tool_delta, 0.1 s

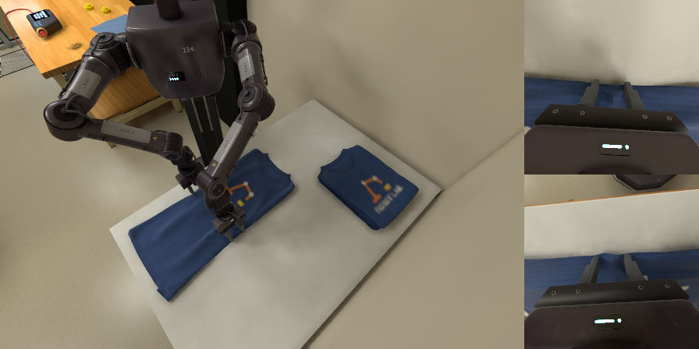R -270 926 512, 13 98 -14, 76 0 65, 45. L -97 924 317, 23 94 -26, -75 0 -66, 45. Base. Camera 942, 0 84 54, 100 0 0

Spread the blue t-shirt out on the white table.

R500500501500500500495 L499500502500500500495 B500500500
